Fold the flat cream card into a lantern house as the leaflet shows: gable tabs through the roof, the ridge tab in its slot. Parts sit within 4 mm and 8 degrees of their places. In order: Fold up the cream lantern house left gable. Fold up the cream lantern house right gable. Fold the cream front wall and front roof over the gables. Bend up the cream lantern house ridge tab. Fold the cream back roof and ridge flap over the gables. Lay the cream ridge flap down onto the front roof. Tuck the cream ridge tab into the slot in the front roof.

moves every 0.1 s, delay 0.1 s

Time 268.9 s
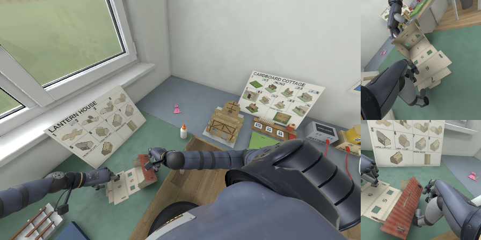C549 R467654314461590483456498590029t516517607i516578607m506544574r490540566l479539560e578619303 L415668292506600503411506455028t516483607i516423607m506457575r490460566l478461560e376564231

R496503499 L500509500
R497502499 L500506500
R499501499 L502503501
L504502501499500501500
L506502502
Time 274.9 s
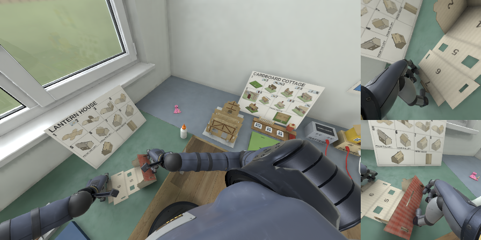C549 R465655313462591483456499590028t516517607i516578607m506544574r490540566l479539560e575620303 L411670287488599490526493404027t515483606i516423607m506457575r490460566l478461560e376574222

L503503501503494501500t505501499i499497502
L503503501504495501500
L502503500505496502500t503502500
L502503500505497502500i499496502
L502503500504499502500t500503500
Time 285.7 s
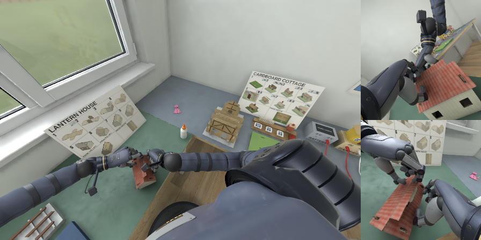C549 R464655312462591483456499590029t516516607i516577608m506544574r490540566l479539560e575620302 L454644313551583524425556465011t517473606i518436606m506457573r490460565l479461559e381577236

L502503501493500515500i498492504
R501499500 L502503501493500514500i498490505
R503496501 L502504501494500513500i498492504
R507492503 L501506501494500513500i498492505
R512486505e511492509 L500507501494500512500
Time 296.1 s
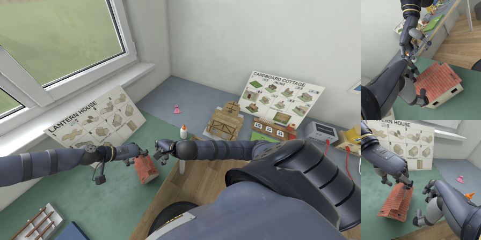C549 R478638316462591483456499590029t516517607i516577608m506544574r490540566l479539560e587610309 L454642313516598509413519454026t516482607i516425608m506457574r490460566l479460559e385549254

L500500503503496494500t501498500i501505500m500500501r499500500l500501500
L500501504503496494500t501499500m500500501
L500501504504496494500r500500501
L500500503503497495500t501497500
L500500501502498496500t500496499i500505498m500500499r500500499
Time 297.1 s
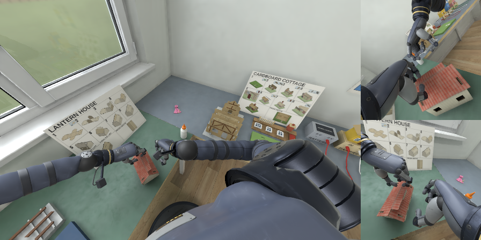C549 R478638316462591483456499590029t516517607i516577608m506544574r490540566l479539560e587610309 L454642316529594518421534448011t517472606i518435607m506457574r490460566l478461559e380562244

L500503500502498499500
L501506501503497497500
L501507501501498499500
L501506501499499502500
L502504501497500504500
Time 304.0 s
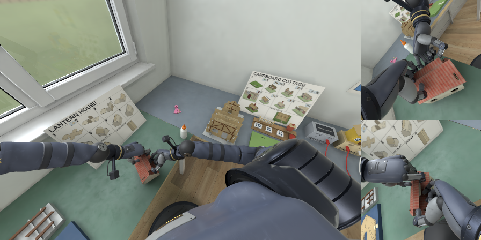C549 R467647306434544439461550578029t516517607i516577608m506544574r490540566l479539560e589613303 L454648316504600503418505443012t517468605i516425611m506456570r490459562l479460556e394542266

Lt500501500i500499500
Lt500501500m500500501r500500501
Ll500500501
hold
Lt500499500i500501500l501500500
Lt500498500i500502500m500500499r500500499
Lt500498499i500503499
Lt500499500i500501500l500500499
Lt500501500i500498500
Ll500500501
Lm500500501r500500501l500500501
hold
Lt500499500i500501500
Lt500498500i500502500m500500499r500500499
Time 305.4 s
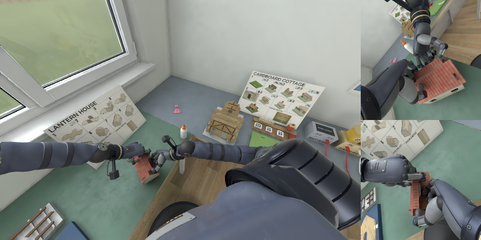C549 R467647305434544439461550578029t516517607i516577608m506544574r490540566l479539560e589613303 L454648316504600503418505443012t517468605i516425611m506456570r490459563l479460557e394542265

Li500503500l500500499
Li500501500
Lt501501500i500497500
Lm500500501r500500501l501500501
Lt500501500i500498500
Li500501500
Lt500499500i500502500
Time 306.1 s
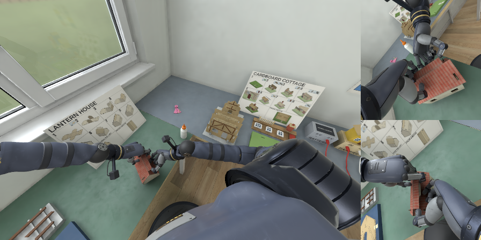C549 R467647305434544439461550578029t516517607i516577608m506544574r490540566l479539560e589613303 L454648316504600503418505443013t518468605i516424611m506456570r491459562l479460557e394542265

Li500502500m500500499r499500499l500500499
Lt500498499i500502499
Li500501500
Lt500501500i500498500
Li500497501
Lm500500501r500500501l500500501
Li500501500
Lt500499500
L500499500499501501500t500502501i500501499
R500501500 L501498501497502502500t499508502i500499498m500500502r500500502l501500501
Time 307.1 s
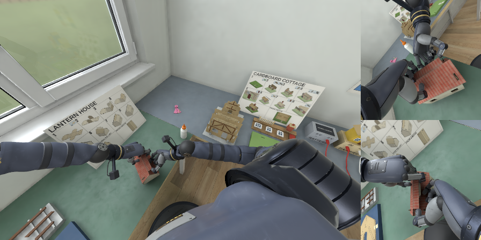C549 R467647305434544439461550578029t516517607i516577608m506544574r490540566l479539560e589613303 L454648316504600503418505443013t518469605i516425611m506456570r490459563l478460557e394542265

R500502500 L502498502497502503500t498514502i500498497m500500504l500500502
R501503500 L503499502497501504500t498512501i500498497r500500502l500500502
Ri500501500 L503499503497500504500r500500502
R500501499 L503499503498500504500t500503500
Ri499501500 L503499503498500503500l501501501
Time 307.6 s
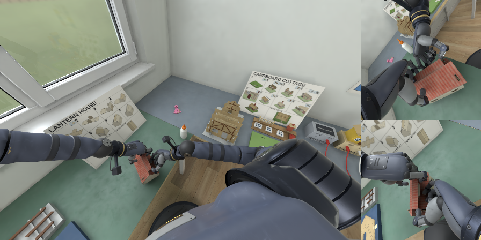C549 R468647306434544439461550578029t516516607i516577607m506544574r490540566l479539560e589613303 L455647317498600498417497444028t516483607i516423607m506456574r490459565l478460559e401537271

L503499503498500502500
Ri499501500 L502499502499500502500
hold
hold
Ri499502501
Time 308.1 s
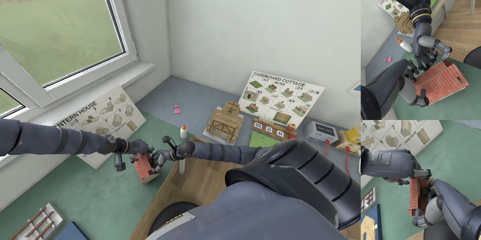C549 R468647305434544439461550578029t516517607i516577607m506544574r490540566l479539560e589613303 L456647318494600496417493444029t516484607i516423607m506456574r490460566l479461560e406533274

hold
L499497500501500499500
R500498500i500499500 L499493499502501498500
L498491498502501497500
L496490497502500497500
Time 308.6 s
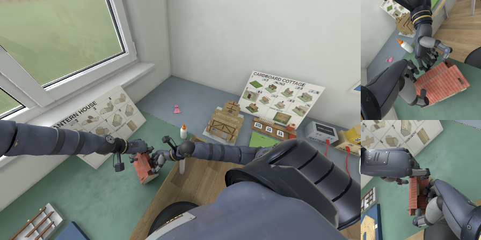C549 R468647305434544439461550578030t516517607i516578608m506544574r490540566l479539560e589613303 L456646318495600497417494445029t516484607i516423607m506456574r490460566l479461560e405533273

L493493496502500497500
L492497494502500497500
R500500500500501500500 L491501493
R500499500 L491504494501500498500
R500499499500502501500 L495506497
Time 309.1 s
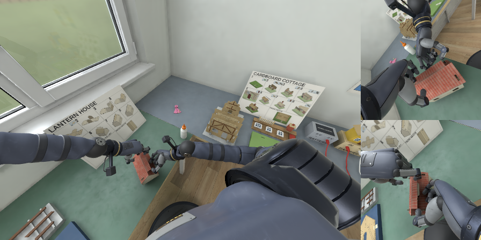C549 R468647306434544439462550578029t516517607i516577608m506544574r490540566l479539560e589613303 L453642316500600501416501445029t516484607i516423607m506456574r490460566l479461560e397534266

R500499499 L500506500
L502505501
L501504501499500502500
L500505500i500499501
L500505500
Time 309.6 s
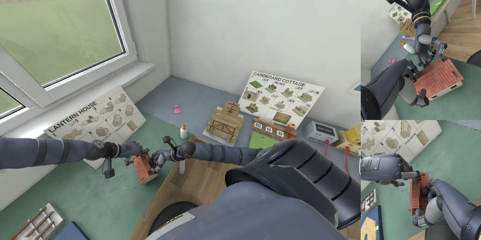C549 R468646305432543441463550578029t516517607i516577608m506544574r490540566l479539560e589614302 L452645315501600501417501445028t516484607i516424607m506456574r490460566l479461560e396537266

L499505499
Li500498502
L499503499i499498502
hold
hold
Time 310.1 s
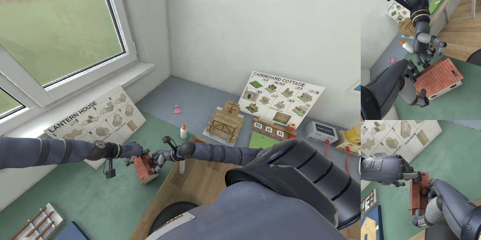C549 R468647305432543441463550578029t516517607i516577608m506544574r490540566l479539560e589614302 L452646315501600501416501445029t516484607i516423607m506456574r490460566l479461560e396538266

R498500499500501499500
R496499499
R496498499
R497498499
R498498499
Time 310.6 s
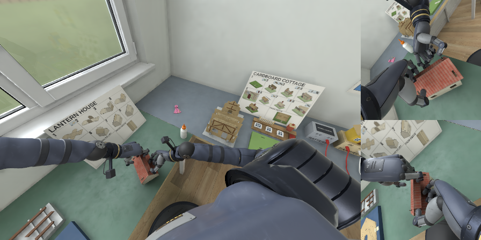C549 R466646305432544441464550579029t516517607i516577608m506544574r490540566l479539560e588615301 L452646315501600501416501445029t516484607i516422607m506456574r490460566l479461560e396538266

R498498499
hold
R499499499 L499504499
hold
R498499499
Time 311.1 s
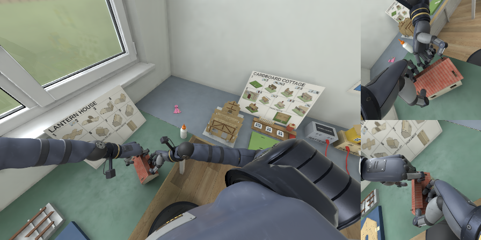C549 R466646304432544441464550579029t516517607i516578608m506544574r490540566l479539560e587615301 L452646315501600501416501445029t516484607i516422607m506456574r490460566l479461560e396538266

Ri500499499
R499499500
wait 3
Ri500499500 L499502499
hold
L499501500
R499500500
Li500500501
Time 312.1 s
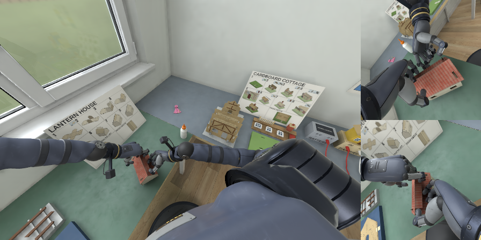C549 R465645304432544441464550579029t516517607i516577607m506544574r490540566l479539560e587616301 L451646315501600501416501445029t516484607i516422608m506456574r490460566l479461560e396538266

L499502499
L499503499i500501501
R499500499
L499504499
Li500501500
L498505499
hold
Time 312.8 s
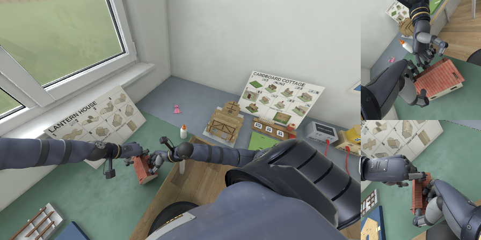C549 R465645304432544441464550579029t516517607i516577607m506544574r490540566l479539560e587616301 L451647315501600501417501445029t516484607i516422608m506456574r490460566l479461560e395538266

Ri500500501
hold
hold
R500501500500502500500 L499501499501502498500
R501502501500504500500 L499498500503504495500i500501502e484515485
R501502501i500500499 L499496499505503491500
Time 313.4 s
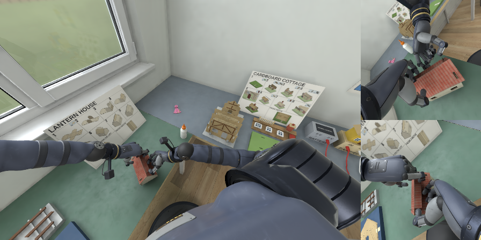C549 R465645304431544442466550579029t516517607i516577608m506544574r490540566l479539560e587616300 L451646315503600502415504447029t516484607i516423608m506456574r490460566l479461560e394540265

R500502500 L499496497507501488500
L499498493508500487500
L498500491508500486500
L498502490508500487500i500500499
L498505491507500488500i500499499
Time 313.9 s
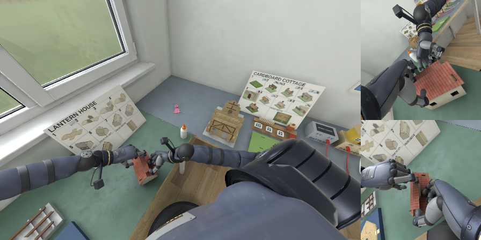C549 R465646304430544444467550580029t516517607i516577607m506544574r490540566l479539560e587616299 L452645313526595515418530451029t516484607i516423609m506456574r490460566l479461560e381558247

L501507494506500490500
L502509497505500492500
L502509499503500495500
L501508500
L501507500500500499500i500501500
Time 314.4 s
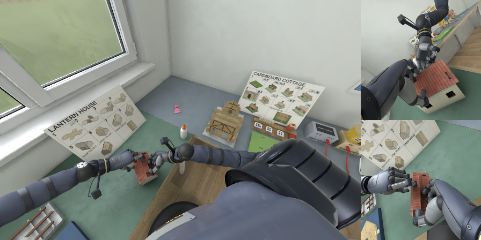C549 R465646304430544444467550580029t516517607i516577607m506544574r490540566l479539560e587617299 L453648311539589524424546454030t516484607i516421607m506456574r490460566l479461560e379575234

L500507500i500502500
R499500500 L500506500
Li500504501
hold
R500500500 Li501505501
Li501506501
R500499499
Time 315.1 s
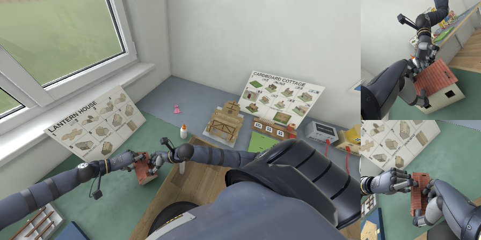C549 R465646304430544444467550580029t516517607i516577607m506544574r490540566l479539560e587617299 L453649311541588524424547455030t516484607i516420607m506456574r490460566l479461560e380578233

R499499497499500500500 Li501507500
R498499497
R498499498
R498499499 Li501507500
R498499499 Li500508500
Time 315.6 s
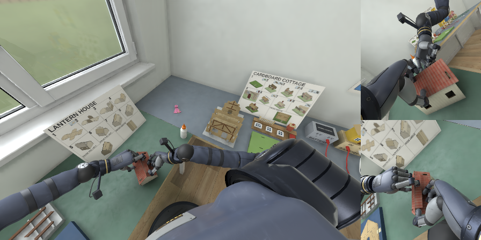C549 R465645303430543443467551580029t516517607i516577607m506544574r490540566l479539560e587617298 L453649311541588524425548455030t516484607i516421608m506456574r490460566l479461560e380578233

R497499499
hold
R497499500 L498506499
Ri500500501
hold
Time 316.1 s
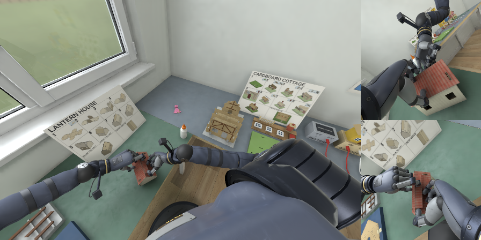C549 R464645303430543443467551580029t516517607i516578607m506544574r490540566l479539560e586618298 L453649311541588525424548455029t516484607i516423607m506456574r490460566l479461560e379578233

R499500500
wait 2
R498500499
Ri500499500 L500505500
Lt500499499
R498500499
R497500499 Li500505500
R497499499 Li500504500
Ri500499500
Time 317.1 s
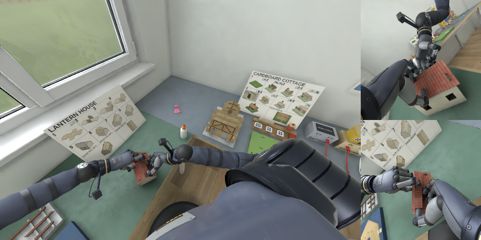C549 R463645302430543444467551580029t516517607i516577608m506544574r490540566l479539560e585618298 L453648311541588524424547455028t516483606i516424607m506456574r490460566l479461560e379577233

R497499499
L500506500t500501500
L500507500i500503501
L500507500t501501500
L500508500
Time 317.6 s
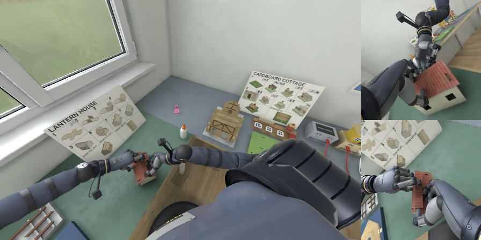C549 R463645302430543443467551580029t516517607i516578608m506544574r490540566l479539560e585618298 L453649311540588524424547455027t516483606i516424607m506456574r490460566l479461560e379577233

Lt501502500i500502500
Ri501498499 Lt501502501
Lt501503501
hold
Ri501497499
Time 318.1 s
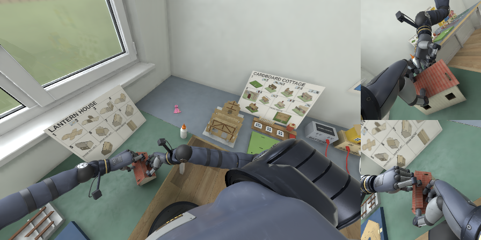C549 R463645302430543443467551580030t516517607i516578608m506544574r490540566l479539560e585618298 L452649311540588524424547455027t516482606i516423608m506456574r490460566l479461560e379577233

Lt501504501
L500508500
L500509499
R500500501i501496499 L499509499
L499510499
R501500501 L499510499t501503500
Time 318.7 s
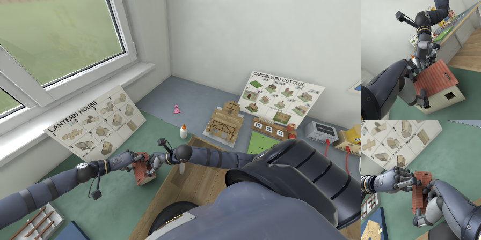C549 R463645302430543443467551580029t516517607i516578608m506544574r490540566l479539560e585618298 L452649311540588524424547455030t516484607i516421607m506456574r490460566l479461560e379577233

R502500502 L499510499
R503500503 L499510499
R505501503i500501500 L499510499
R505501503i499502501 L498510499i500506500
R504500504i499502501
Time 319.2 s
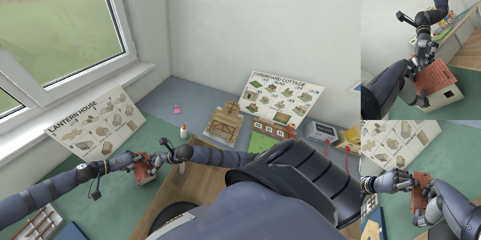C549 R465644303430543443467550580028t516517607i517575607m506544574r490540566l479539560e586617298 L451650311540588524424547455031t516484607i516420608m506456574r490460566l479461560e379578233

R502500503 Lt501501500i501505500
Ri500501500 Lt501497500i501505499m500500499r500500499l500500499
Lt500494499i501507498m500500497r500500497l501500497
Lt500494499i501509498
Lt500496500i501508499m500500497r500500497l501499497
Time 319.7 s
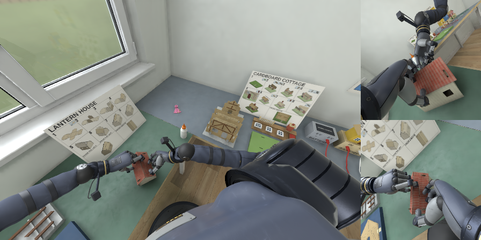C549 R466644304430543443467550580029t516517607i516577608m506544574r490540566l479539560e588616299 L451650311540588524424547455030t516482606i516418607m506456572r490460564l479461558e380578232

Lt500498500i500508500m500500497r500500497l501500497
Lt500499500i500506500m500500497l500500498
R500501502 Lm500500497r500499498l500499498
Lt500500501m500500499l500499500
Li500505500m500500501r500499500
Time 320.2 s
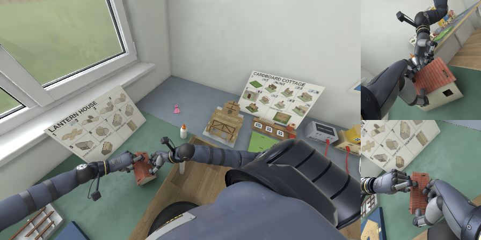C549 R466644304430543443467550580029t516517607i516577608m506544574r490540566l479539560e588616299 L451650311540588524424547455030t516482606i515418607m506456568r490460561l479460555e380578232

Lt500501500m500500502r500500502l500500502
Lm500500502
R503498502t499494508i499508511 L500501500t500502502i500504502m500500502r500500502
R509492505t499489515i499513518 L500489500t501505510i500500509m500500502r500500502l500500502
R514487507t499485515 L498475499499500502500t501510515i500496514m500500504r500500502l500501503
R516484506i500504505 L497466496498501505500t500511513i500495512r500500502
R517482504t502494503i500503501 L493465489496502507500t499507507i500496506r500500502
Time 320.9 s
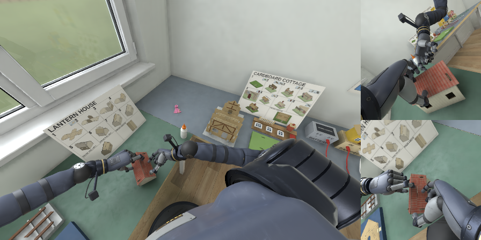C549 R470641305430543443467551580047t515505621i515591625m506544574r490540566l479539560e592613300 L451645310539589524424546454037t516488617i515417617m506456572r490459564l478460558e378573232

R516481503t500498501e517481508 L485468481495502508500t499503502i500497502
R514482502t501499500 L480474477494502508500r500501501
R512483501t499500500 L479482476495502508500
R509486500 L482489479496501507500
R507490500 L487494484497501505500
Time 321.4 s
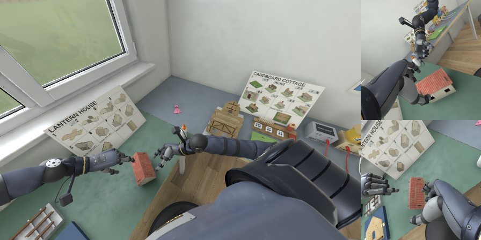C549 R478632307430543443467551580054t516499624i515594626m506544574r490540566l479539560e600604304 L442630300526595515417530454046t515495623i515411624m506456574r490460566l478461559e373548228

R504494500 L492498490
L497499496498501501500e499499496
L499500499e500501500
R500500500 L499501500500500500500e500500500
hold
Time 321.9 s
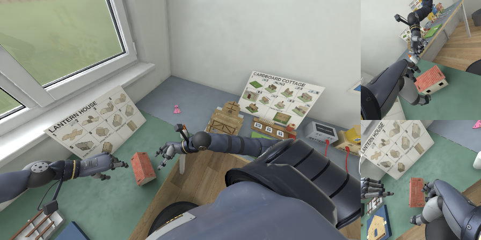C549 R480629307430543443467551580054t515500624i515594626m506544574r490540566l479539560e602602305 L438629295522597512415524454046t515495623i515411624m506456574r490460566l478461559e373544224

hold
hold
hold
hold
hold
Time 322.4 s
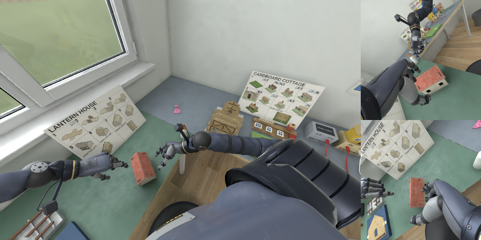C549 R480628307430543443467551580054t515500624i515594626m506544574r490540566l479539560e602602305 L438629295522597512415525454046t515495623i515411624m506456574r490460566l478461559e373543224

hold
hold
hold
hold
hold
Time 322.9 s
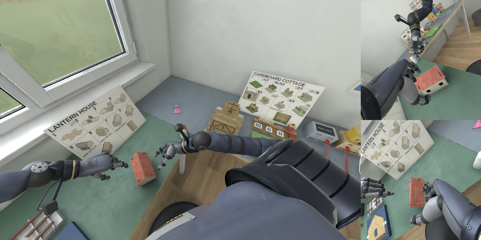C549 R480628307430543443467551580054t515500624i515594626m506544574r490540566l479539560e602602305 L438629295522597512415525454046t515495623i515411624m506456574r490460566l478461559e373543224

done
